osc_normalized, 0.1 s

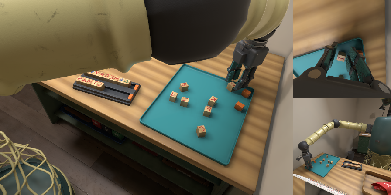R 963 -315 42, 0 0 -100, -16 -99 0, 35. Base. Camera 395 -594 523, 38 57 -73, 84 -54 1

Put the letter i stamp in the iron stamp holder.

[0.001, 0.002, -0.006, 0.001, 0.001, 0.007, 0.68, 0.000, 0.000, 0.000]
